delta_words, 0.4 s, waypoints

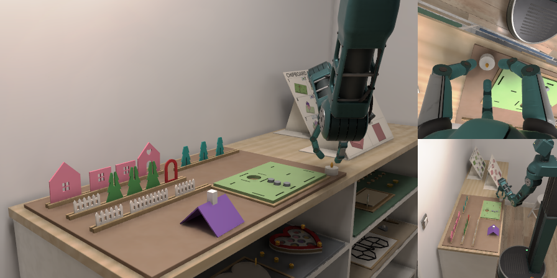R 359 325 1162, 0 100 0, -79 0 -61, 48, tips 0 -32 153, 28 16 152, -28 16 153. Base. Camera 1193, 0 23 97, 100 1 0

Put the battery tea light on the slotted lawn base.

R left 1 down 24 away 2 close 1t500501500i499500500m501499500 B500500500
